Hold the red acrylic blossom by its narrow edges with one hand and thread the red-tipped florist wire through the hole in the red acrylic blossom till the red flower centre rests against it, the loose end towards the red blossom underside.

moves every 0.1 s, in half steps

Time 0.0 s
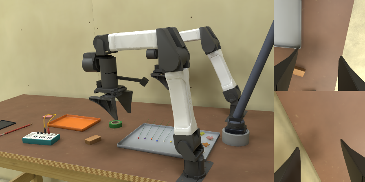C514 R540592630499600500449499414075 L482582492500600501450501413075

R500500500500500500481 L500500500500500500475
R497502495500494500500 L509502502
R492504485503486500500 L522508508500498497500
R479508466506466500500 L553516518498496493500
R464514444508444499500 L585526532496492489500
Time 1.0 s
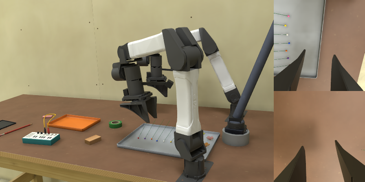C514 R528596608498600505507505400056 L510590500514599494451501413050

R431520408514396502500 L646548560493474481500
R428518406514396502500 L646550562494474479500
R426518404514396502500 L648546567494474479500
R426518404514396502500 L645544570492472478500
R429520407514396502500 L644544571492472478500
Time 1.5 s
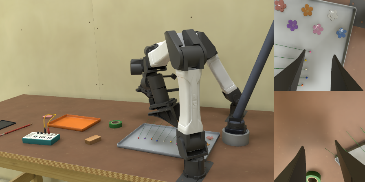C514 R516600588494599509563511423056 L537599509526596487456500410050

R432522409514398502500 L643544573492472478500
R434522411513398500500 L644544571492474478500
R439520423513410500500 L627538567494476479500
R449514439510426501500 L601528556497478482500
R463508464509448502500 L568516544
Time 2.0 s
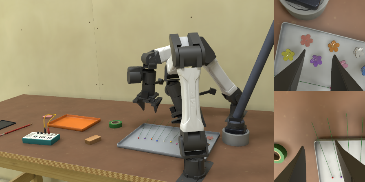C514 R507604571489599509593514467056 L560606518537591484463499407050

L540508531
R485500496
L510502513500492497500
hold
L503500505500496497488
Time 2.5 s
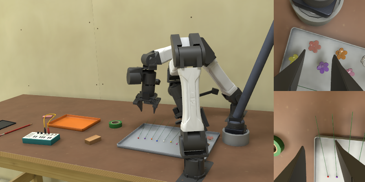C514 R505604570488599510596514476056 L563607521540591486468500405048

L507504504500496497500
L513512503501496496500
L522526505501494496500
L530544507502494494500
L529548512502492494500
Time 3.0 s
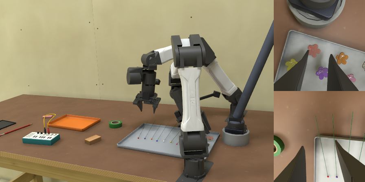C514 R505604570488599510596514476056 L566611519541590485468499405038

L524542515
L516528518
hold
hold
hold
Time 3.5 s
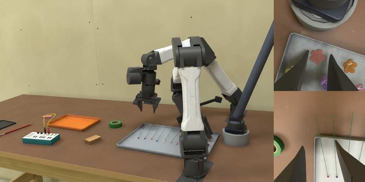C514 R505604570488599510596514476056 L568616521542590488470501405038

hold
L503502503
L503504503500498497500
L502510504
L503512505503500497500
L503514505
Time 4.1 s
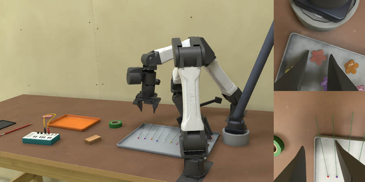C514 R505604570488599510596514476056 L568617521542590488471501404038

L503512505503500497500
L502510504
hold
L503504503
hold
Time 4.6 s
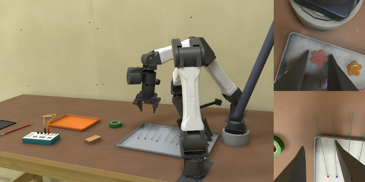C514 R505604570488599510596514476056 L568618522543590488471502404038

hold
hold
L503500503501500498497
hold
L502500501501500498497
hold
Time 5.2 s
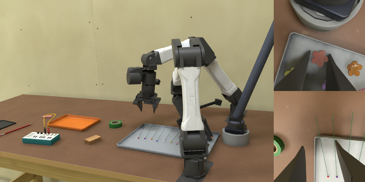C514 R505604570488599510596514476056 L568618522543590489471502404033

L502500501501500498497
hold
L502502501501500498497
hold
L500502503501500498497
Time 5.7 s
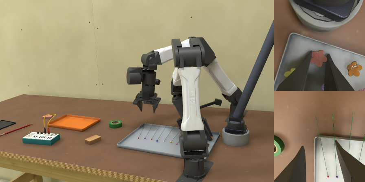C514 R505604570488599510596514476056 L568618522543589489471502404027

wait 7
R493500502502498501460 L497490503
R493500502502498501460 L493478505502502501500
R494500500502498501466 L488458508507510504500
R496502502 L481442507515520507500
L477438502528538513500
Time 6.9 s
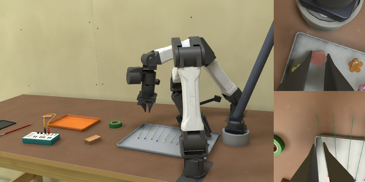C514 R505604570487599510596515476015 L567614524543590492469506405027

L475442495539556519500
L475452489549572526500
L474460491555582531500
L470470496560588534500
L466476503562590539500
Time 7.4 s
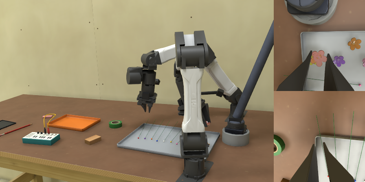C514 R505604570487599510596515476015 L565604524531595505437525427027

L460478513563590543500
R497502500 L458478525565590547500
R497506495 L456476534565590550500
R493512486 L457476542566588552500
R489524470501502498500 L457474548565588557500
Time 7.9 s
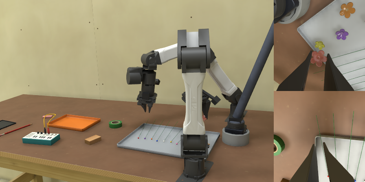C514 R505604569488599510596515477015 L560599526517594528406524477027

R482534453498504499500 L457472555564584561500
R482542441497506497500 L457468561565582565500
R487546437497508497500 L459464565566578568500
R489546444 L460460566566576571500
R491544458497508497500 L463456569566572577500
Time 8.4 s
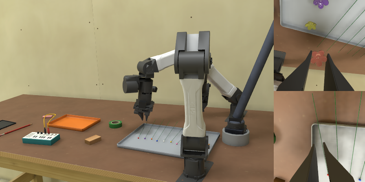C514 R501611559488599509596514476015 L555595532507584554404491527027

R494536476 L466452565565566578500
R496526489 L467450564564560577500
R497516495 L471452557557548566500
L477456549547536553500
L485462540536522538500
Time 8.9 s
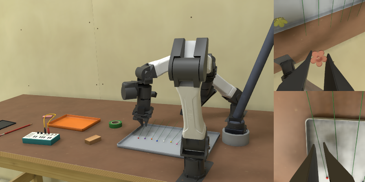C514 R500616557489599509596513474015 L550591539501565576430446547027

hold
hold
hold
R497506497 L496488507
R497510497497504503500
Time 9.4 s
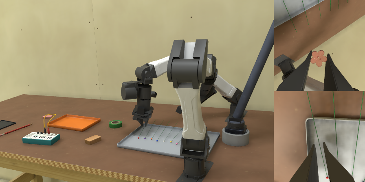C514 R500616557489599509596513474015 L550587542499557582438436545027

R497516497
R497520497
R493518496
R491514495
R490510497
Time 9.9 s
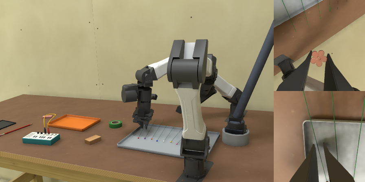C514 R500618557489599509595513473015 L549587542499557582438435544027

hold
hold
R497506497
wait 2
R498506499497502500497
hold
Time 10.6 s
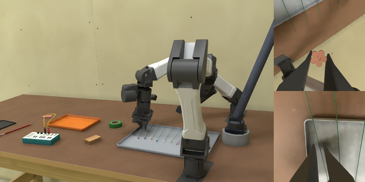C514 R500619557488599509595514473015 L549587542499557582438435544027

hold
R500504497497500500497
hold
R498504496497500500497
hold
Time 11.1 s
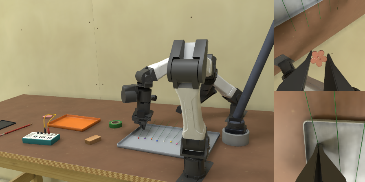C514 R500619557488599509595514473001 L549587542499557582438435544027

R497502497499500502497
hold
hold
hold
hold
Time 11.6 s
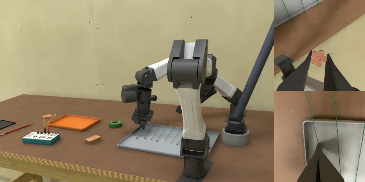C514 R500619557488599509595514473000 L549587542499557582438435544027

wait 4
R498490499 L493496515507502511500
R502474501 L487496531512504520500
R505444504 L474498559521510541500
R509412505496502502500 L464494590532514561500
R515382510492504506500 L454486620544520576500
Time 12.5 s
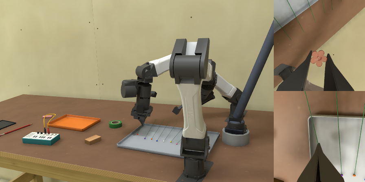C514 R499612557485599507595517472000 L546592548493554584451425545027

R521360515488506508500 L453472643553526586500
R526348522483508511500 L453452656562530591500
R525340523479510516500 L456434661568532593500
R528340529473512519500 L461422655572534594500
R534344531471514522500 L467412645570534590500
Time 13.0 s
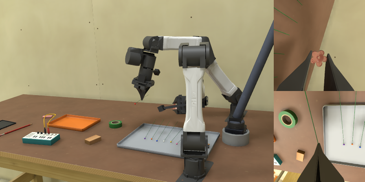C514 R500583561471596497590526465000 L535597572485530594502405531027

R537358528468514523500 L478408617565532578500
R539378519469512521500 L491408586557526563500
R540420499474508515500 L502422551544520544500
R546462479479504506500
R549502463486500498500
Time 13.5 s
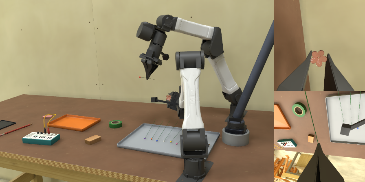C514 R508565564461591486585530457000 L532588585491503600533406506027

R547522450488498495500
R539526447490498497500
R534526447488500498500
R524520455490502499500
R515516466492502501500 L503494503
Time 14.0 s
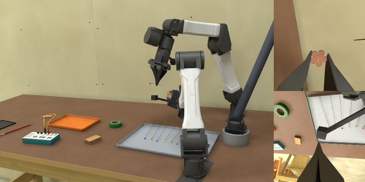C514 R516570557466592482587524458000 L532586586492500600535406503027

R506508477
hold
hold
hold
hold
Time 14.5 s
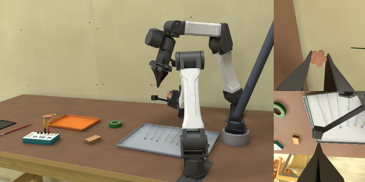C514 R517572555466592481587524457000 L532586586492500600535406503027

hold
hold
hold
R501502498496500499500
R506508502495498496500
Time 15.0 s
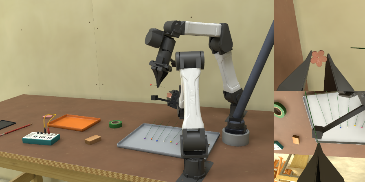C514 R517572555466592481587523457000 L532586586492500600535406503027

R515520507491492489500
R524530512490488484500
R530538514488482480500
R532542514487480478500
R532538514487480481500
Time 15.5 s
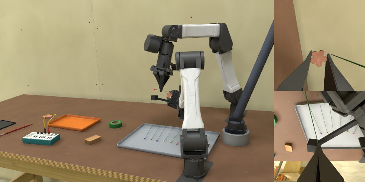C514 R521578559477594476591512460000 L532586586492500600535406503027

R529532512489484485500
R524520509
R513512506493490496500
R506504502
hold
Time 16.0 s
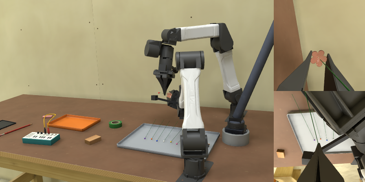C514 R525582561484594471593505464000 L532586586492500600535406503027

hold
hold
hold
hold
hold
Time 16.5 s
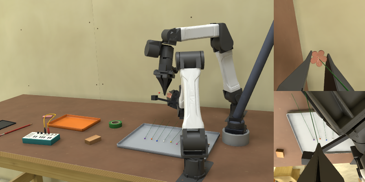C514 R525582561484594471594505465000 L532586586492500600535406503027

hold
hold
R497498497
R497498500497498503500
R499498507496498505500
R500500513
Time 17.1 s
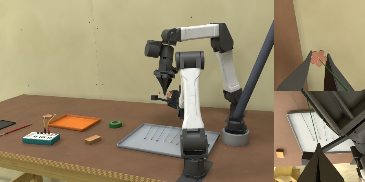C514 R525583562484594471593505465000 L532586586492500600535406503027

R501500514498498506500
R500502513498498506500
R501502511
R500502513
R501504517500498503500
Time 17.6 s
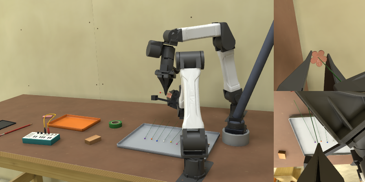C514 R526584565483594471593506464000 L532586586492500600535406503027

R503508521504500501500
R505512528510500498500
R506516534514502496500
R506518539517504496500
R509522542518504494500
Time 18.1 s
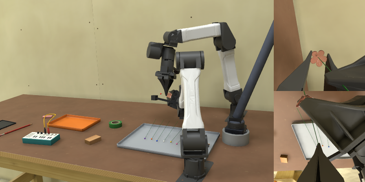C514 R527586569484595475593506463000 L532586586492500600535406503027

R510520537516504493500
R508516530
hold
R506506515507500498500
hold
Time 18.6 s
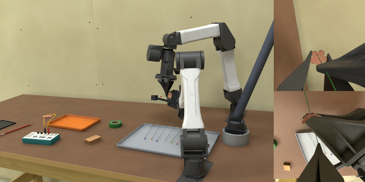C514 R528588574486597481592506461000 L532586586492500600535406503027

hold
hold
hold
R502500504503498500512
hold
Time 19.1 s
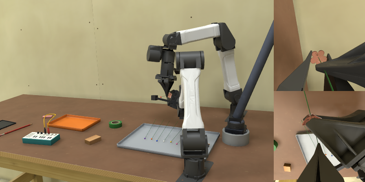C514 R528588574486597482592506461001 L532586586492500600535406503027

hold
hold
hold
hold
hold
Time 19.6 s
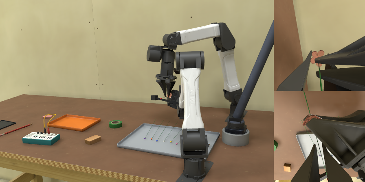C514 R528588574486597482592506461012 L532586586492500600535406503027

hold
hold
hold
R503494503502500501500
R505484504503500503500
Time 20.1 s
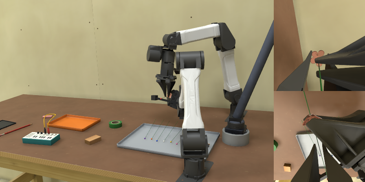C514 R528588574486597482592506462012 L532586586492500600535406503027

R508466509504502508500
R511450517505502512500
R521450541508500515500
R527464567510498513500
R532488592512492507500
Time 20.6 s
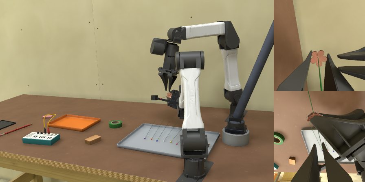C514 R530581578478596483591514460012 L532586586492500600535406503027

R532512608513486503500
R528530597513484497500
R522540576512484495500
R513538550509486495500
R506530531508488496500
